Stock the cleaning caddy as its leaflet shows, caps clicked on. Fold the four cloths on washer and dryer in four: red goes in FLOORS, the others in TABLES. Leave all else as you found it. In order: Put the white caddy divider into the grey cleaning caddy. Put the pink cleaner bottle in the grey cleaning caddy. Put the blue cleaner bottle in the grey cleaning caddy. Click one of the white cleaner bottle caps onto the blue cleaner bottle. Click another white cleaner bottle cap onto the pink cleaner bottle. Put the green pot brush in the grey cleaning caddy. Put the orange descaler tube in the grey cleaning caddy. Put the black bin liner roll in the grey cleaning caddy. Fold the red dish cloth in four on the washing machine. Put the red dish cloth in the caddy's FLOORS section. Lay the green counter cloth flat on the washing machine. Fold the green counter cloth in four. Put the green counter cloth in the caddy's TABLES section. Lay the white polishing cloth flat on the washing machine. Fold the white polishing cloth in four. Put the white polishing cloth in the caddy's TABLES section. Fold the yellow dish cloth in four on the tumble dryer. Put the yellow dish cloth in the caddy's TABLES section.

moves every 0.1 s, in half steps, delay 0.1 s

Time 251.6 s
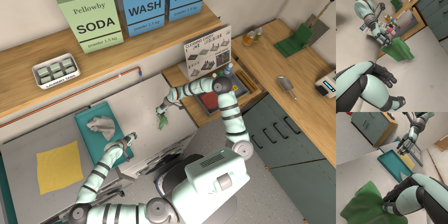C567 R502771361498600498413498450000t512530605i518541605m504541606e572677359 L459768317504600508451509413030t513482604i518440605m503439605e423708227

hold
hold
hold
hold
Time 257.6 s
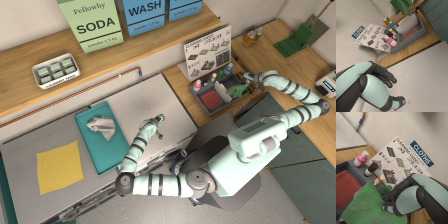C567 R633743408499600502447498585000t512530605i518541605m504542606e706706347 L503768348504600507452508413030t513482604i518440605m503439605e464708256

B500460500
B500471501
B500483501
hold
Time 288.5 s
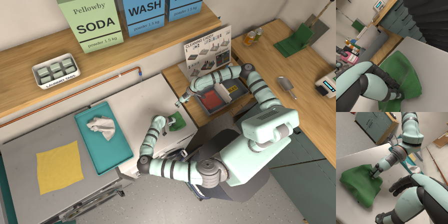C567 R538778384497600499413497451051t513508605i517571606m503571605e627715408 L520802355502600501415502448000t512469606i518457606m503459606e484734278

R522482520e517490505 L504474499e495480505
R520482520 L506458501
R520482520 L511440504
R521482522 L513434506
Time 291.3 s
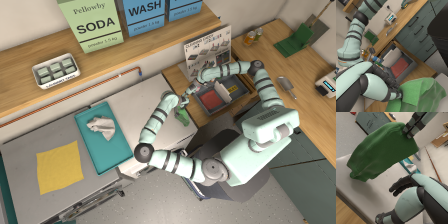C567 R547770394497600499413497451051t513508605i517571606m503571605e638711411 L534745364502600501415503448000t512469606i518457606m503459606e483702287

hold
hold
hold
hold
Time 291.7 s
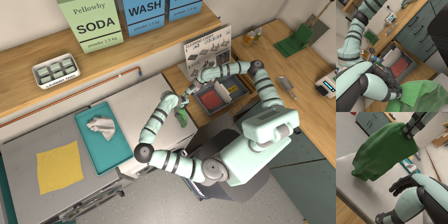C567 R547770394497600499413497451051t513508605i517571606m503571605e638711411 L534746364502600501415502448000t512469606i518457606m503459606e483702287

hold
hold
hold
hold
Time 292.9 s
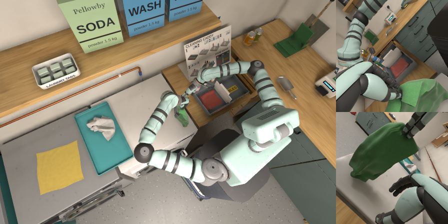C567 R547770394497600499413497451051t513508605i517571606m503571605e638711411 L534746364502600501415502448000t512469606i518457606m503459606e483702287

hold
hold
hold
hold
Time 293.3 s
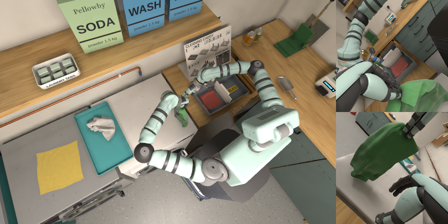C567 R547770394497600499413497451051t513508605i517571606m503571605e638711411 L534746364502600501415502448000t512469606i518457606m503459606e483702287

hold
hold
hold
hold
hold
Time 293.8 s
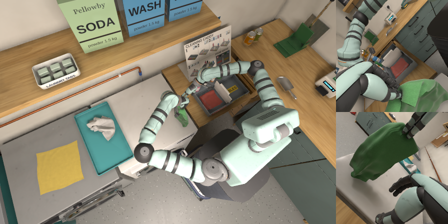C567 R547770394497600499413497451051t513508605i517571606m503571605e638711411 L534746364502600501415502448000t512469606i518457606m503459606e483702287

hold
L497512494
L495526493
L492530491
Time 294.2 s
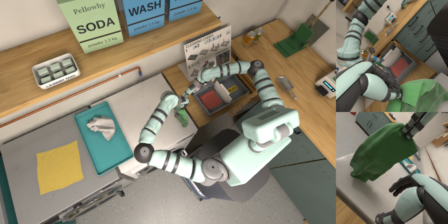C567 R547770394497600499413497451051t513508605i517571606m503571605e638711411 L534747364502600501415502448000t512469606i518457606m503459606e483703287

L492530491
L488522488
L483516485502498500500
L482512483
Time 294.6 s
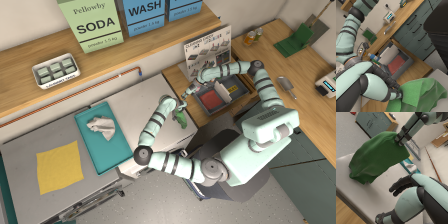C567 R547770394497600499413497451051t513508605i517571606m503571605e638711411 L532754362503600501415503448000t512469606i518457606m503459606e482707284

L482512483502498498500
L481512485
L478514484500498498500
L476520482502500498500
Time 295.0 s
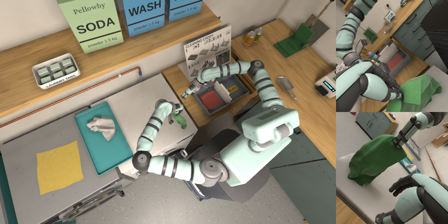C567 R547770394497600499413497451051t513508605i517571606m503571605e638711411 L527757359504600502416505446000t512469606i518457606m503459606e481709279

L471526479503500495500
L469528478503500493500
L469530476503500495500
L471530477505500495500
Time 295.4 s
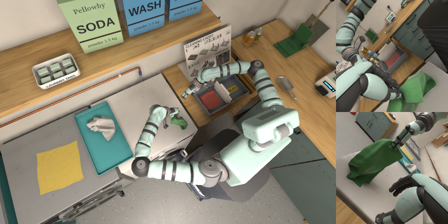C567 R547770394497600499413497451051t513508605i517571606m503571605e638711411 L521763355508600504416509446000t512469606i518457606m503459606e480713272

L469528478505500495500e499512476
L469528478503500495500e500510480
L469528478503500495500e502520477
R502496498 L469530478503500495500e502522479
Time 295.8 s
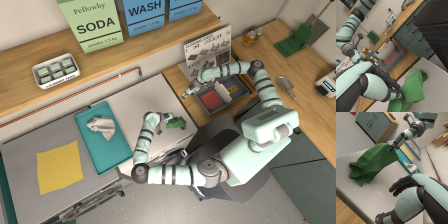C567 R547770394498600499413497451051t513508605i517571606m503571605e638712411 L514770350512599507416514447000t512469606i518457606m503459606e480716266

L471530477503500495500
L471530477503500493500
L469528478503500493500
L472526481505500495500
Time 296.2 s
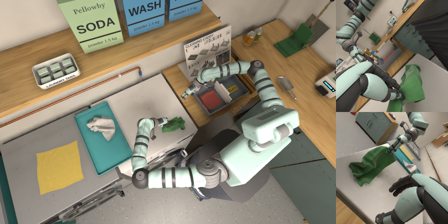C567 R547770394498600499413497451051t513508605i517571606m503571605e638711411 L506777345517598510417519447000t512469606i518457606m503459606e480721261

L476524482505500495500
L476522482505500493500
L476522482505500493500e506534491
L476524480505500493500e508542490
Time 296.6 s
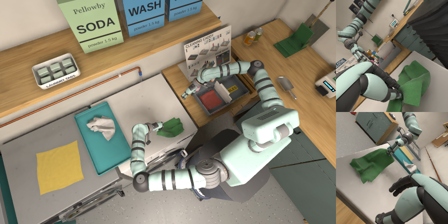C567 R547770394497600499413497451051t513508605i517571606m503571605e638711411 L500783341522597514418526448000t512469606i518457606m503459606e481725257

L476524480505500493500e510542490
L476522482505500493500e511540494
L478522482505500493500e511540496
L478522482505500493500e512538498
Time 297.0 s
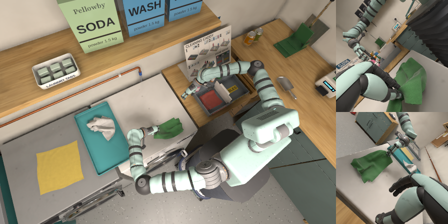C567 R547770394498600499413497451051t513508605i517571606m503571605e638711411 L494789337528595517420532449000t512469606i518457606m503459606e483734255

L478522484505500495500e511536502
L488512490502500498500e507522503
hold
hold
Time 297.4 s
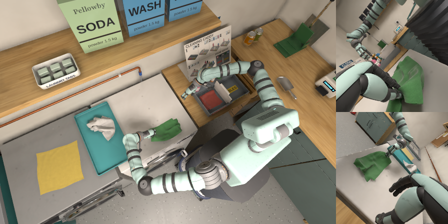C567 R547770394498600499413497451051t513508605i517571606m503571605e638712411 L490794334532593520422537450000t512469606i518457606m503459606e486741254

hold
hold
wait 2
L504496501
hold
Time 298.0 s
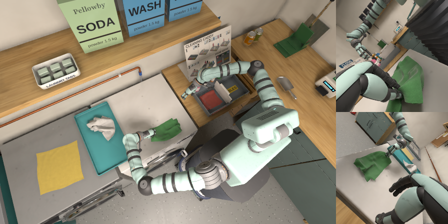C567 R547770394498600499413497451051t513508605i517571606m503571605e638712411 L490794334532593520422537450000t512469606i518457606m503459606e486741254

hold
hold
L493496493
L483498487
L483498485e504512501
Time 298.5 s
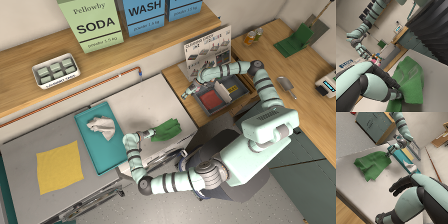C567 R547770394498600499413497451051t513508605i517571606m503571605e638712411 L489794334531593520422537450000t512469606i518457606m503459606e485741254

L483498485e506514501
L481498485e504510501
L481498485e503508504
L483498487e503508504
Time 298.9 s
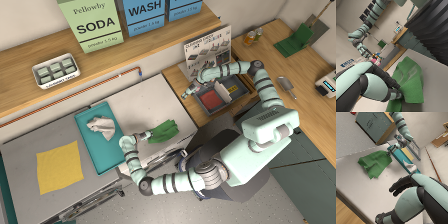C567 R547770394498600499413497451051t513508605i517571606m503571605e638711411 L484794331532593520422537450000t512469606i518457606m503459606e486742253

L486498489e503508504
L493506493495500507500e505512503
L502514500491500516500e505512503
L507516503489500518500e502506502
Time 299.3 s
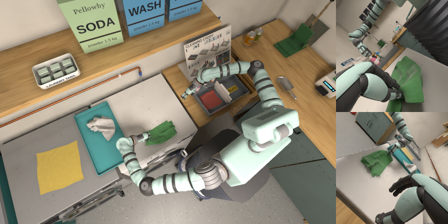C567 R547770394498600499413497451051t513508605i517571606m503571605e638712411 L481795329530594518421535450000t512469606i518457606m503459606e487745253

L509516502489500518500
L509516502487500519500
L507516503489500516500
L504508501494500511500
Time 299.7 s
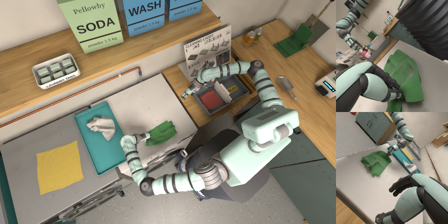C567 R547770394498600499413497451051t513508605i517571606m503571605e638712411 L481800329516598510417519447000t512469606i518457606m503459606e487745253

hold
hold
L504498499
Lt502485495i499507497
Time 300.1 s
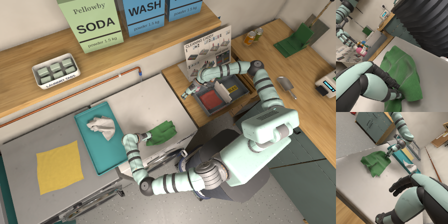C567 R547770394498600499413497451051t513508605i517571606m503571605e638712411 L481801329512599507416514447000t512469606i518457606m503459606e487745253

Lt501492497i500501499m501499499
Lt501504499i500489501m501488500
Lt501513499i500484500m501482500
Lt500515499i500483499m500484499
